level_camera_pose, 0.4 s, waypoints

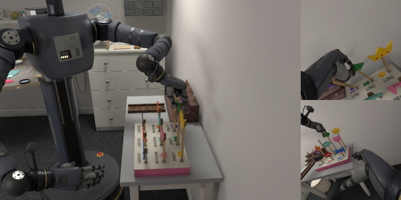R -231 593 642, 30 46 84, 95 -8 -29, 96, tips 15 -12 123, 21 106 124, 4 106 125, -13 107 122, -28 104 102. L 115 471 872, 18 98 -1, -98 18 -2, 4, tips 16 -34 124, 16 -60 125, 7 -45 62, -10 -43 56, -22 -42 51. Base. Camera 719, 0 46 89, 100 1 0
R442648410530546584595492471096t500500500i500500500m500500500r500500500l500500500 L529618468518598499402518498004t500500500i500500500m500500500r500500500l500500500 B500500500

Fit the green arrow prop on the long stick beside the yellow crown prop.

R442648411530547583595493470096 L530621468511599502401511498000t501485495i502513496m500500501 B501500500
